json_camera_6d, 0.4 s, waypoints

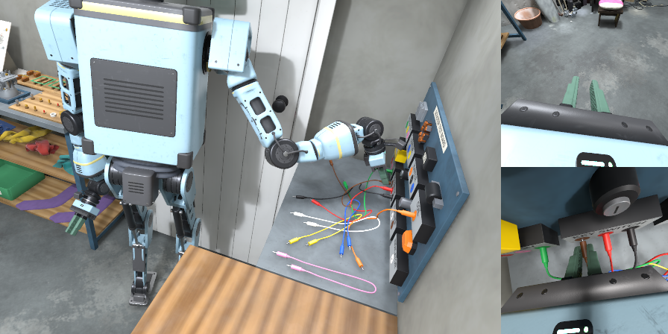R 478 45 1234, 41 83 38, -32 52 -79, 10. L -720 259 1402, -39 86 -33, -86 -21 47, 22. Base. Camera 1598, 11 -81 -58
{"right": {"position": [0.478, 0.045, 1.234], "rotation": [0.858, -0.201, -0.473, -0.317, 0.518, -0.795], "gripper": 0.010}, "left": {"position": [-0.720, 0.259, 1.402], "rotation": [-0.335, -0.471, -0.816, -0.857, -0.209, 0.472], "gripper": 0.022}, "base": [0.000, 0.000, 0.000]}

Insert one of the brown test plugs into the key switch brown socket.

{"right": {"position": [0.477, 0.047, 1.235], "rotation": [0.858, -0.201, -0.473, -0.316, 0.518, -0.795], "gripper": 0.025}, "left": {"position": [-0.720, 0.259, 1.402], "rotation": [-0.335, -0.471, -0.816, -0.857, -0.208, 0.472], "gripper": 0.022}, "base": [0.000, 0.000, 0.000]}
